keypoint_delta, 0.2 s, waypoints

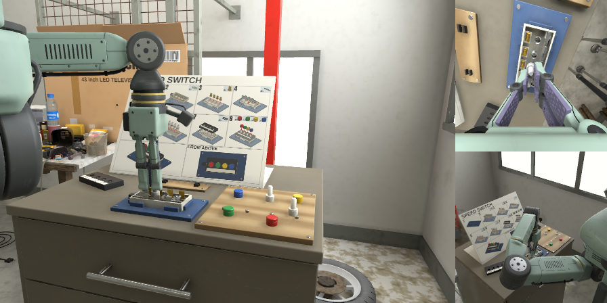R -149 199 620, 0 100 -1, -7 -1 -100, 9. Base. Camera 246, 0 22 98, 100 -1 0

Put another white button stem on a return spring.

R500500500501500510499500490 B500500500
